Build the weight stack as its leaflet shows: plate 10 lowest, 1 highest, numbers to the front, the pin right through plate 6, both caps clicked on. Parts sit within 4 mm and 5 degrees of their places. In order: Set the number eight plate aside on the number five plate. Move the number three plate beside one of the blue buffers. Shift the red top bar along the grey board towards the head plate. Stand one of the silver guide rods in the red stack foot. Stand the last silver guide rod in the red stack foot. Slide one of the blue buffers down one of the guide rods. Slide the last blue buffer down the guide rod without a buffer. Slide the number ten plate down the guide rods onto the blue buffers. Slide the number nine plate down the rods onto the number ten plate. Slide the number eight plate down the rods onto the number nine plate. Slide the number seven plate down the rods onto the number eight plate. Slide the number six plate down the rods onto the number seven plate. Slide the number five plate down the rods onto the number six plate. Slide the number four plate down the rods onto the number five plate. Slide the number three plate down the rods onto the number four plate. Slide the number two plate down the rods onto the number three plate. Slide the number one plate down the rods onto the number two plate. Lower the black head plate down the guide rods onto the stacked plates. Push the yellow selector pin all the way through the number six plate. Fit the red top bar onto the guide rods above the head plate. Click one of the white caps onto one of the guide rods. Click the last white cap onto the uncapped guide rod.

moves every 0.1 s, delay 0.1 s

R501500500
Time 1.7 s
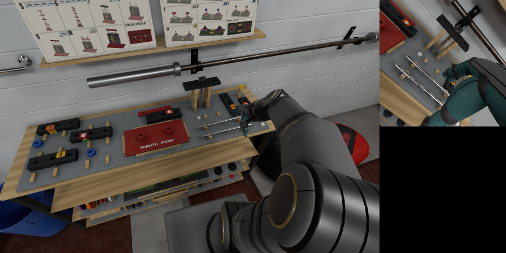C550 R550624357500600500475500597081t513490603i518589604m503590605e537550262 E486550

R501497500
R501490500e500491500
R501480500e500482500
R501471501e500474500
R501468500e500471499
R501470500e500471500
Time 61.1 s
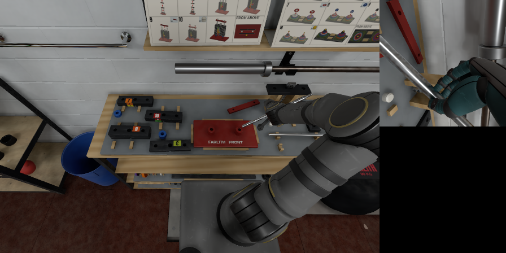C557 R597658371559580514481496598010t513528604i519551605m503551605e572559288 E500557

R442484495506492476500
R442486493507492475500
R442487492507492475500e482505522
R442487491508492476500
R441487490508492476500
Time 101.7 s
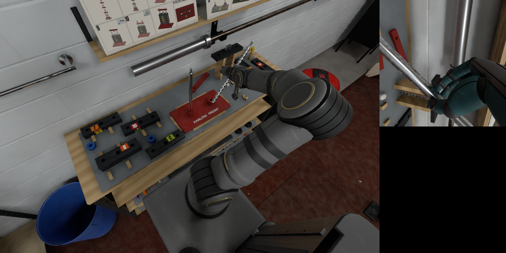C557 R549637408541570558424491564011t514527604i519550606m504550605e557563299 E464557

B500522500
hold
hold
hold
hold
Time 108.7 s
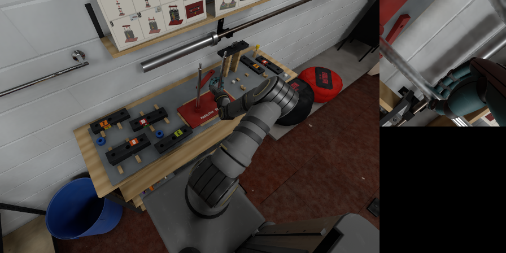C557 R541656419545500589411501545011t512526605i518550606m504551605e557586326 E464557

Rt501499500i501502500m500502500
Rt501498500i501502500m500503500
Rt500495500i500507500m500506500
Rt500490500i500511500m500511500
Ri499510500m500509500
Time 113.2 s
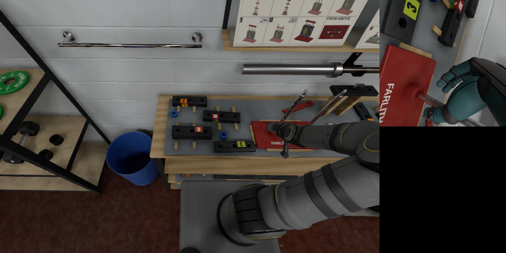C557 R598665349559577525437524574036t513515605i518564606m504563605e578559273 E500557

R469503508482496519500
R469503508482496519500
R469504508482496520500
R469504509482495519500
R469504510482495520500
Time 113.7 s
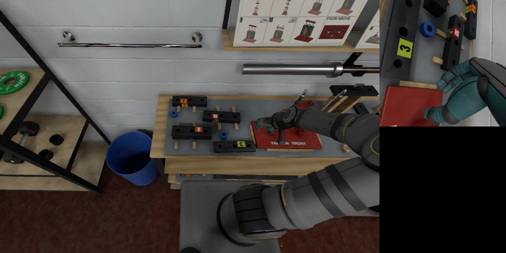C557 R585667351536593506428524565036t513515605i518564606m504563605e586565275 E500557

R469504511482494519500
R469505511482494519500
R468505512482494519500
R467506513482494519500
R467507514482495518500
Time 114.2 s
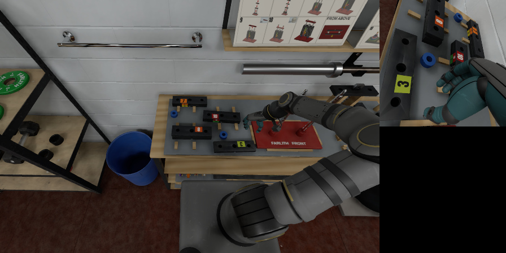C557 R573669355511598484417518553036t513515605i518564606m504563605e592576285 E500557

R466508516482494518500
R466509518482494518500
R465510521482494518500
R467511524483495517500
R470512525485496515500
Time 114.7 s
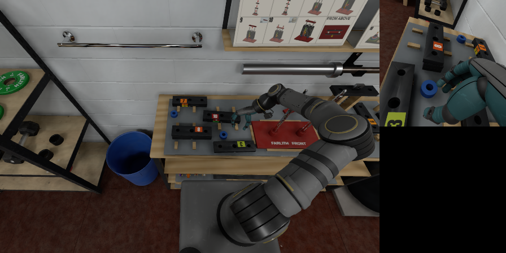C557 R559672361490591460410509543036t513515605i518564606m504563605e592592301 E500557

R476512524488496512500
R481511521490497509500
R488507514
hold
R497500502499500501500
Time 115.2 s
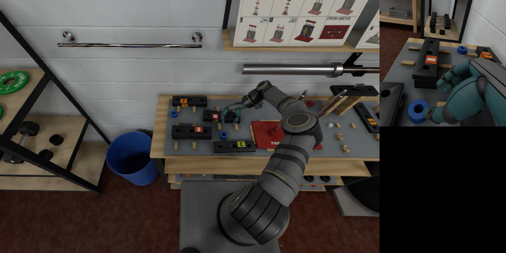C557 R549676369478580444407501537036t513515605i518564606m504563605e582609316 E500557

hold
hold
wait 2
Rt500497500i499504500m500497498
Rt500490501i498512501m500485490
Rt500481500i496520500m501475473
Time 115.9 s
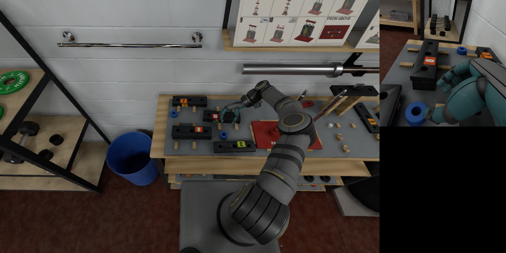C557 R549676370477579443407500537037t513514605i518564606m504563605e581610317 E500557

Rt500478498i496520497m501478465
Ri497513497m501488471
Rt500491498m501497485
R500500500m500498494
Rm500500496
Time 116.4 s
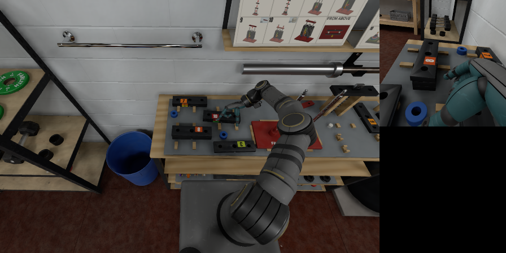C557 R549676370477579443407500537059t513490603i513587604m505537566e581610317 E500557

hold
R499500498t500502501i499497501
R496506492t500508501i499491501
R494514485t500511501i500488501
R493522479t500512501i500489500
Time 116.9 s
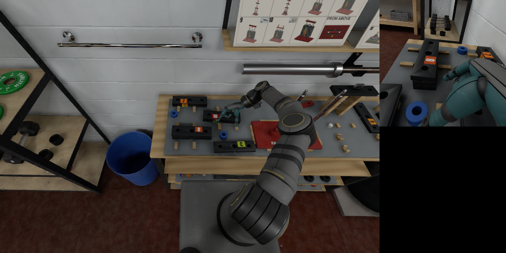C557 R548677369477579443407500537054t513493604i512581606m505537563e581610317 E500557

R493527477i500497500
R494530481t500503500i500498500
R496531487t500510500i501484499m500500498
R497528493t500497499i500498500m500500499
R499524496t500499499
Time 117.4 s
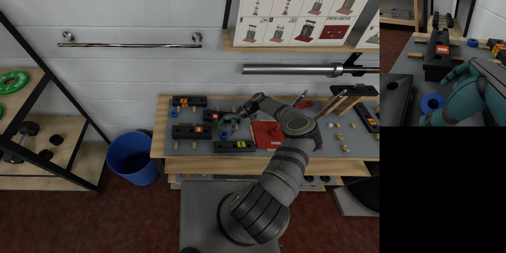C557 R546688362477579443407500537033t513506606i513567605m505537562e585612314 E500557

R499516498m500500501
Rt500500499i500502500
Rt501513500i501485499m500500499
Rt500501500i500501500m501500500
Rt500499500
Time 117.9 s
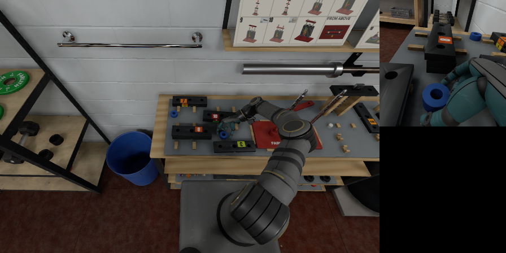C557 R546694362477579443407500537030t513509605i513566606m505537562e584616314 E500557

Rm500500501
hold
Rt500502500i500499500
Rt500508500i500493500
Rt500512500i500490500
Rt500511500i500490500
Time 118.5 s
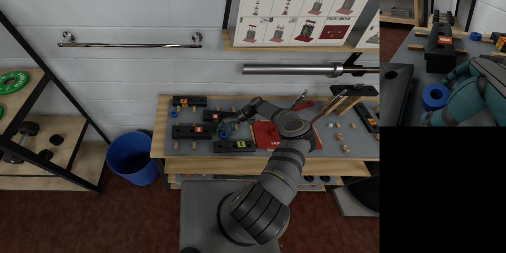C557 R546694362477579443407500537031t513509605i513569606m505537563e584616314 E500557

Rt500506500i500493500
Rt500509498i501488498m500500499
Rt502525493i503474492m500500497
Rt504538484i506463483
Rt504538484i506463483m500500497
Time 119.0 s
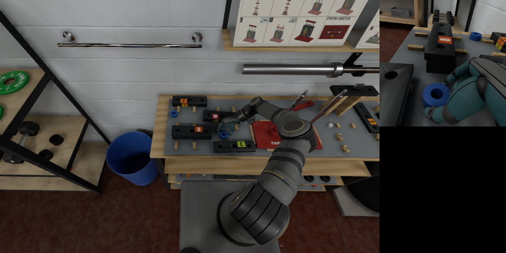C557 R546694362477579443407500537020t513516604i512562605m505537561e584616314 E500557

Rt504540482i507461481m500500497
hold
Rm500500497
Rt505538483i506462482
Rt504535485i505464484m500500497
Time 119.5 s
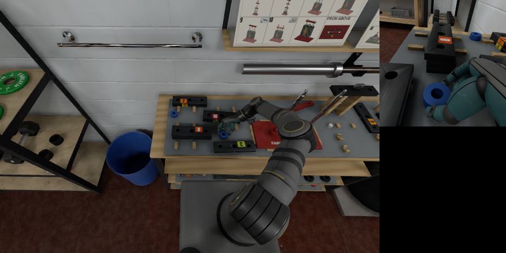C557 R546694362477579443407500537019t512518604i513562605m505537557e584616314 E500557

Rt504532488i504467487
Rt504530490i504470489m500500498
Rt504528491i503471490m500501498
Rt504529490i502470489
Rt505529490
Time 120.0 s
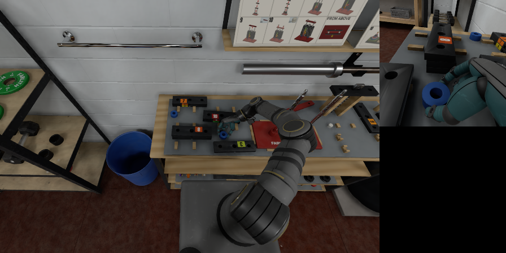C557 R546694362477579443407500537019t511518604i521561606m505537553e584616315 E500557

R500500500t508537484i496463482
Rt509538483i500461480
hold
R500499499t507539482i505461481
Rt506538483i505462482
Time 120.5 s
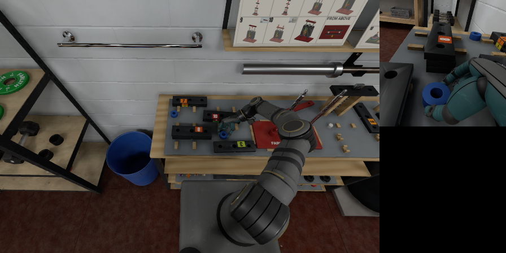C557 R546694362477579443407500537020t514517604i514562605m505538553e584616315 E500557

Rt505536485i505464484
Rt503533487i506467487
R500494499t501530489i505470489
R500485499501501500500t499528491i505472491
R500471499501505500500t499526492i505473492
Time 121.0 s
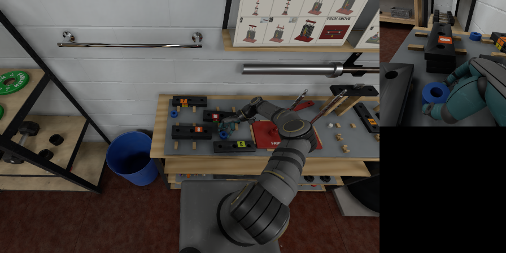C557 R546693362477579444407500537020t517517604i512562605m505538553e584616314 E500557

R501458499500509500500t498525492i504474492
R502447499499515500500
R504439499499520500500t501529490i503469489
R505435499499523500500t502533487i506466486
R507435499499525500500t502534486i506465485e516450459
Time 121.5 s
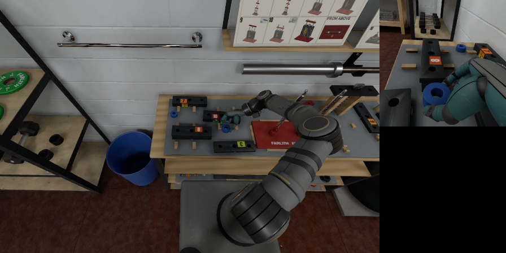C557 R547676362469580448415500552020t514517604i512562605m505538553e589603308 E500557

R507438498499526500500t503535486i505464484
R508441498499526500500t504538484i505461482
R509444498499526500500t504538483i505460481
R510446498500526501500i506462482
R511447498500526501500t504534486i505465485
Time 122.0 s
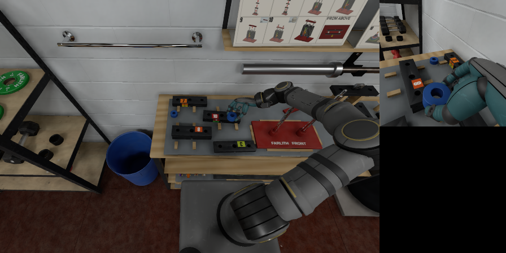C557 R550652362453580461438501578020t513518604i513562605m505538553e594583292 E500557

R513449498500526501500t504531488i505468487
R515450498499526500500t503529490i505470489
R517452498499526500500t502527491i504472490
R520453498499526500500t501525492i505473491
R524455498500525500500t501524493i505475492
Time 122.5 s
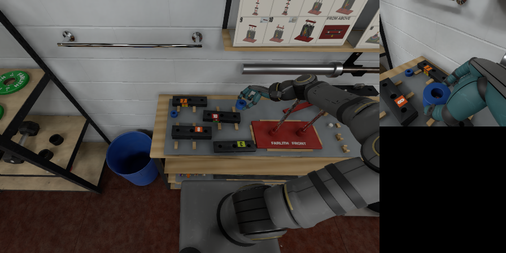C557 R554634362443580478466501594020t514517604i511562605m505538553e588568277 E500557

R529458498500525500500t500523493
R533462498500525500500t501530489i504469488
R538467498500526500500t504537485i504463483
R543472498500526500500t505539483i505461481
R549477498501526500500
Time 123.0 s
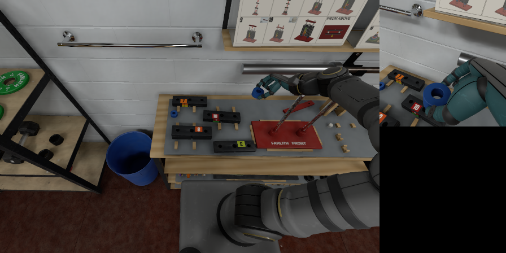C557 R568617362440580501503501600020t512517604i512562605m505538553e577557265 E500557

R553481498501525500500
R558486498501525500500t505537484i507463483
R561489499500526500500t505535486i506465485
R562491499500525500500t504531489i506468488
R558490499500522500500t502528491i505471490
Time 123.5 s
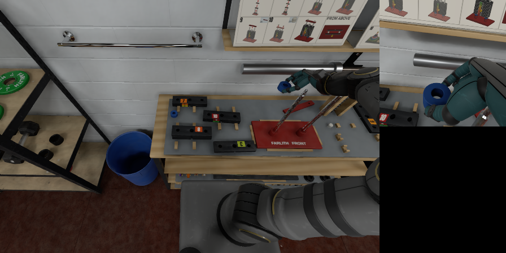C557 R589611363443579522537501593020t514517604i512562605m505538553e571554261 E500557

R551492498501518500500t502526492i505473491
R542494499501514500500t501524493i504475492
R530498499500510500500i504476492
R517499499500506499500t502529490i503471489
Rt503536486i506465485
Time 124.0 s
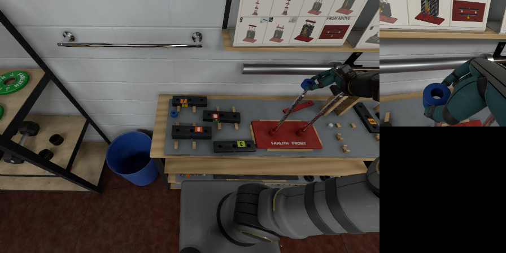C557 R608608363449579534556501583021t513517604i513562605m505538553e573555263 E500557

Rt504539483i506462482
Ri507462482
hold
hold
R499505500
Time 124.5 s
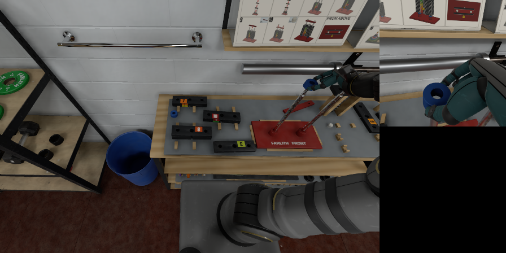C557 R609608363450579535557500582020t512517604i513562605m505538553e573555263 E500557

R499512500500500499500t505535486i505465485
R499520500t504532488i504468487e510506496
R498525500t504530490i504470489
R499529500t503528491i504472490
R499531500t503526492i504473491
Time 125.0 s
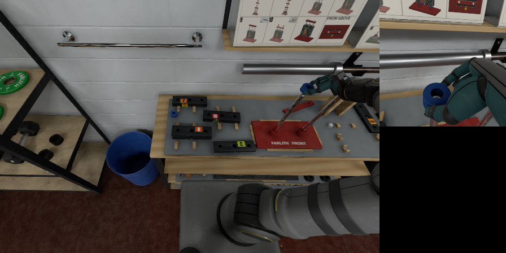C557 R609614363451580535557500582020t513517604i512562605m505538553e575556262 E500557

R499534500i504474491
R499539500i502473491
R499547500t505537485i503464483
R499555499t505539483i505462482
R499562500
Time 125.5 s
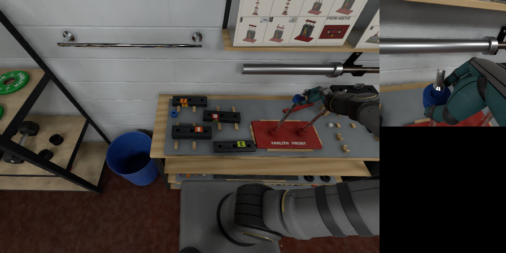C557 R609630363451580535557500582020t513517604i512561605m505538553e582561261 E500557

R499567499t504538484i507463483
R498570500
R498571499t504536485i506464484
R498568500t503533487i505467486
R499564500t503531490i505470489
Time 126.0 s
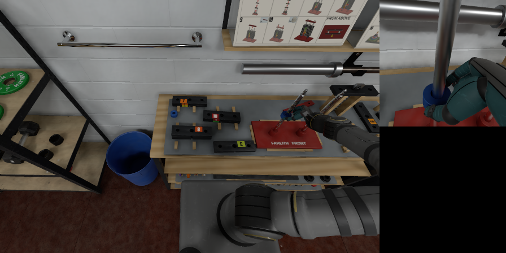C557 R609656363450580535557500582020t513517604i512561605m505538553e596575262 E500557

R499556500t503528491i505472490
R498547499
R498536499i501471489
R497527500t506536485i497464483
R497522501t508538483i496462480
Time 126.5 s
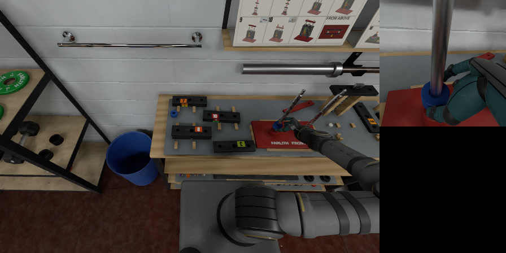C557 R609676363451580535557500582019t511518604i523561606m505538553e604592263 E500557

R498518501t509538483i497461480
R499511500t511539483i503461480
Rt509539482i505461481
Rt507537484i505464483
Rt504533487i506468487
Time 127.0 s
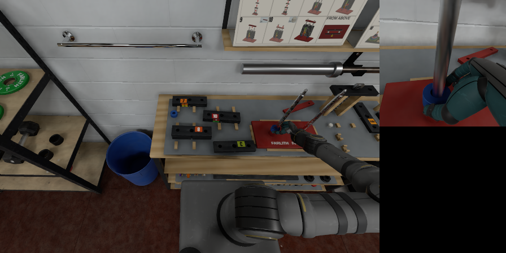C557 R609682363451580535557500582020t516517604i512562605m505538553e606598263 E500557

Rt502529490i505471490
Rt501527491i505473491
Rt500520495i503480495
Rt500507499i500493499
Rt501500500i499500500
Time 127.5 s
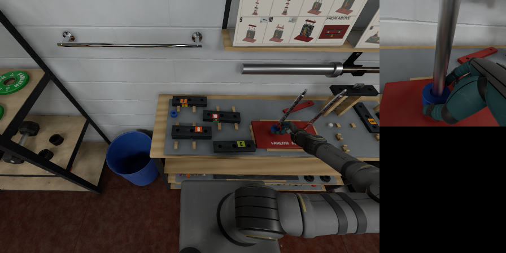C557 R609682363451580535557500582021t516517604i513562605m505538553e606598263 E500557

Rt501499500i499501500
Rt501499500i500501500
Rt501498500i500501500
Rt500494500i500505500m500500501
Rt498490500i501511500m500499505
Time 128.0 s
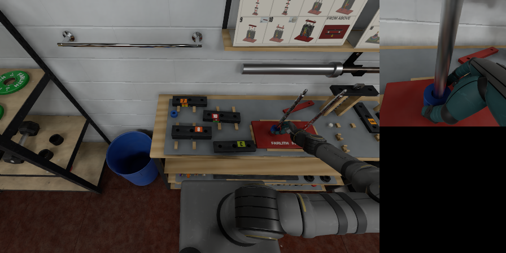C557 R608682363451580535557500582024t516515605i511565605m505538553e606598263 E500557

Rt497490500m500498506
Rt497494500i501505500m500499506
Rt498498500i501500500m500500505
hold
hold
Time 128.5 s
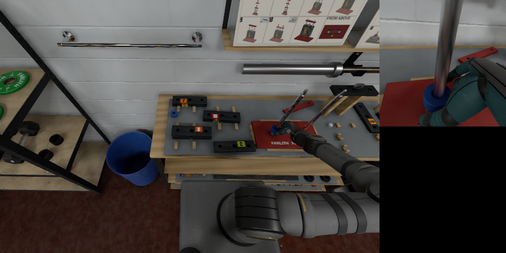C557 R608682363451580535557500582038t514504605i513574606m505536561e606598263 E500557

R504491496t499496500i500504500m500500501
R509483492i500505500m500500501
R512476488
R511474484t500498500
R505475480
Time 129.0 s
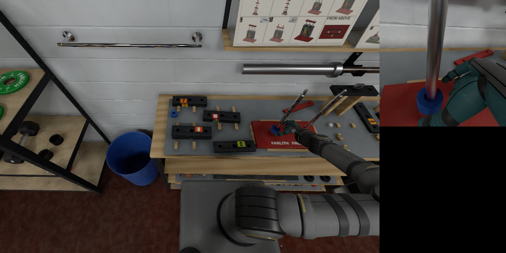C557 R611677360451580535557500582044t513501605i513578606m505536562e605595262 E500557

R498477476
R488480472500499500500
R479482471500498501500
R470485474499496501500
R463487479499495501500
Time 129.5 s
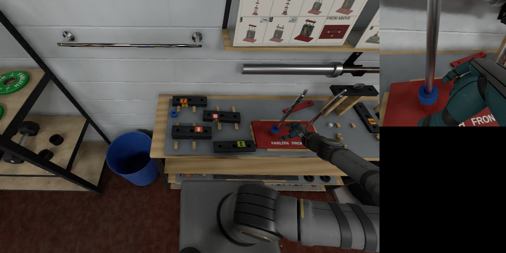C557 R609669351450580534557500582045t513500605i513579606m505536562e601587253 E500557

R458489487499493501500
R453491495499492501500
R448492505498490501500
R442494514498488501500
R438495523498486501500
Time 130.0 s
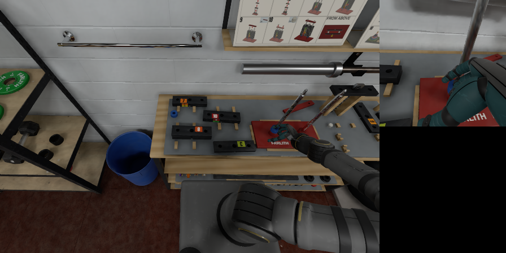C557 R592665347447580528548502587045t513500605i513579606m505536562e597581249 E500557

R436496530498485502500
R435497535498484502500
R435498538498484502500
R436499540499484501500
R436499541499485501500
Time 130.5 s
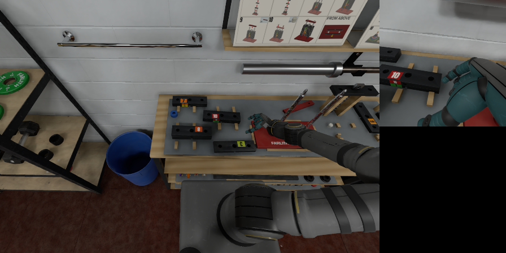C557 R567664359440579514530505595045t513500605i513579606m505536562e598578264 E500557

R437500542500486501500
R437501542501487501500
R436502542502488500500
R436504541502489500500
R435505539502490499500
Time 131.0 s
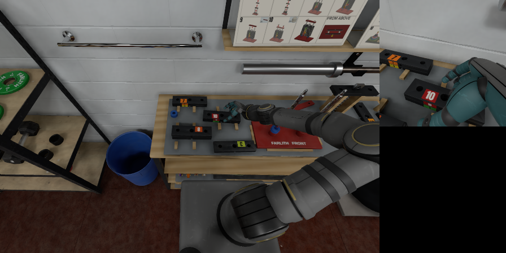C557 R542665375438579503511505599045t513500605i513579606m505536562e594579287 E500557

R435507537503491499500
R434509535503493499500
R433511531503495499500
R432514527503498499500
R432516522
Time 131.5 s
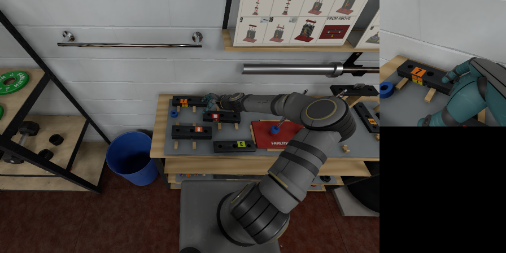C557 R517668389439579498500503600045t513500605i513579606m505536562e582584308 E500557

R436518517502502499500
R442518512
R453515508
R464513505
R477507503501501500500
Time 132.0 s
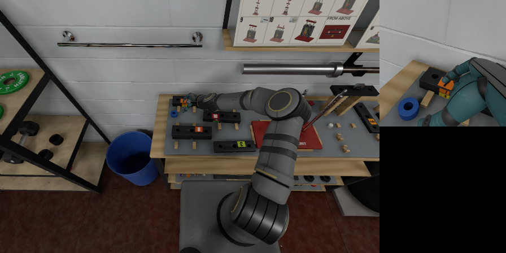C557 R494675395440580500501501600045t513500605i513579606m505536562e566591321 E500557

R488504501
hold
hold
hold
R493506499t500502500i500499500
R485513498t500504500i500496500
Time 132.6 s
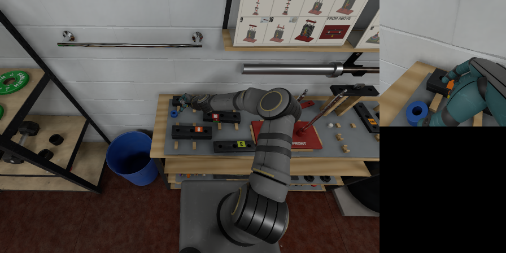C557 R490677395439580501502500600045t513500605i513579606m505536562e562593323 E500557

R479522498e492524509
R477528498t500504500i500496500e490530510
R482531498t500504500i500496500
R487531499t501518499i501483499m500500498
R494527499t500503500i500497500m500501500
